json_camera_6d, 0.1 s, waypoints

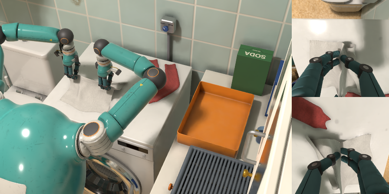R -181 -53 1790, 3 69 73, -41 67 -61, 0, tips 0 -9 145, 12 6 146, -12 8 147. L -348 -108 1843, 3 69 73, 43 -67 61, 0, tips 0 9 145, 12 -8 146, -12 -7 147. Base. Camera 2181, -3 -69 -72
{"right": {"position": [-0.181, -0.053, 1.790], "rotation": [0.911, 0.280, -0.304, -0.412, 0.672, -0.615], "gripper": 0.000, "thumb": [0.000, -0.009, 0.145], "index": [0.012, 0.006, 0.146], "middle": [-0.012, 0.008, 0.147]}, "left": {"position": [-0.348, -0.108, 1.843], "rotation": [-0.904, -0.290, 0.313, 0.425, -0.668, 0.611], "gripper": 0.000, "thumb": [0.000, 0.009, 0.145], "index": [0.012, -0.008, 0.146], "middle": [-0.012, -0.007, 0.147]}, "base": [0.000, 0.000, 0.000]}

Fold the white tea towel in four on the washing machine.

{"right": {"position": [-0.181, -0.058, 1.781], "rotation": [0.910, 0.278, -0.306, -0.413, 0.671, -0.616], "gripper": 0.001, "thumb": [0.000, 0.021, 0.126], "index": [0.012, -0.016, 0.134], "middle": [-0.012, -0.017, 0.134]}, "left": {"position": [-0.350, -0.114, 1.833], "rotation": [-0.905, -0.289, 0.312, 0.424, -0.668, 0.612], "gripper": 0.000, "thumb": [0.000, -0.022, 0.126], "index": [0.012, 0.016, 0.133], "middle": [-0.012, 0.018, 0.133]}, "base": [0.000, 0.000, 0.000]}
